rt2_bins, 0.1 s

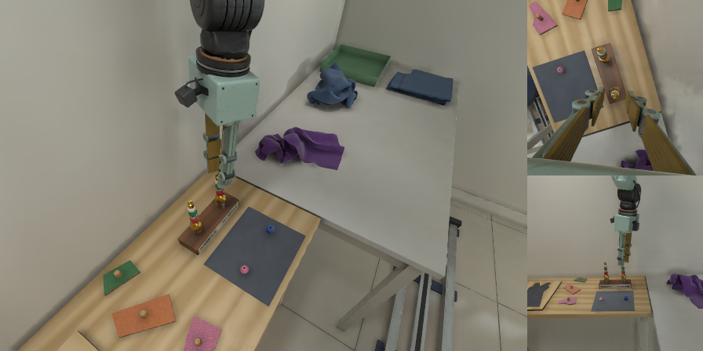R 848 -259 162, 5 12 -99, 90 -43 0, 45. Camera 571 47 585, 31 -60 -73, -86 -50 5

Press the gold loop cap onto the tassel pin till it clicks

0 128 128 129 128 128 128 189
